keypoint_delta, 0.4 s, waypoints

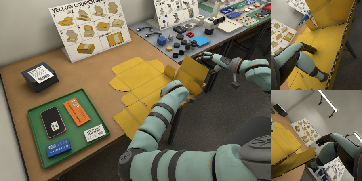R 302 498 631, -43 77 48, -61 -64 47, 68, tips 12 0 105, 18 80 106, 3 81 105. L 140 632 528, 0 100 1, 12 1 -99, 81, tips 14 5 103, 18 -89 104, 4 -89 106. Base. Camera 647, 0 72 69, 100 0 0

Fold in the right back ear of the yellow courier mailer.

R479502518567517435520564449t501493499i500505499m500504500 L483443498500501507506499499t499501502i500505502m500505500 B500500500
